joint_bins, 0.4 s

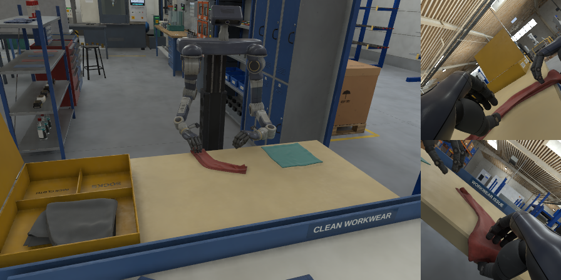R joints 10 -39 15 100 107 -39 -113, 330 -225 4, 56 14 -81, 79 19 58, 39, tips 15 20 124, 21 73 126, 4 73 125, -13 73 122, -28 76 109. L joints 54 7 -63 75 98 -68 -101, 422 -26 66, 19 -74 -65, -16 63 -76, 12, tips 15 -33 124, 21 -60 125, 4 -60 125, -13 -61 122, -28 -63 109. Torso joints 631. Base. Camera 1884 -646 809, -87 28 -41, 29 96 4

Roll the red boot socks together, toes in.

101 121 129 147 88 162 181 101 128 128 128 128 128 128 128 128 128 128 128 128 128 127 128 128 128 128 128 128 128 128 31 128 128 128 128 128 128 128 128 128 128 128 128 128 128 128 128 128 128 128
